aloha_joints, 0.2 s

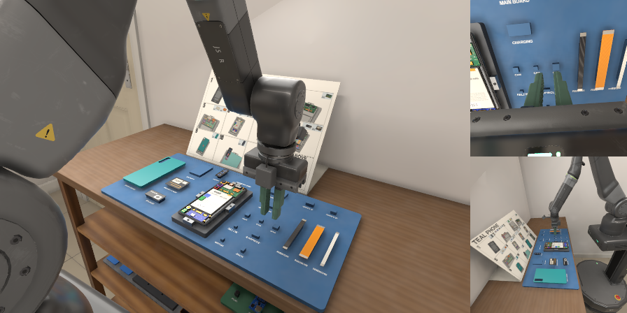R joints 2 44 104 1 32 3, 470 -79 53, 0 1 -100, -10 -100 -1, 15. Torso joints 487. Camera 44 -223 384, 80 43 -43, 48 -88 1
[0.037, 0.774, 1.813, 0.010, 0.554, 0.054, 0.13, 0.487]

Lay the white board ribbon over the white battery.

[0.153, 0.802, 1.773, -0.001, 0.566, -0.052, 0.13, 0.487]
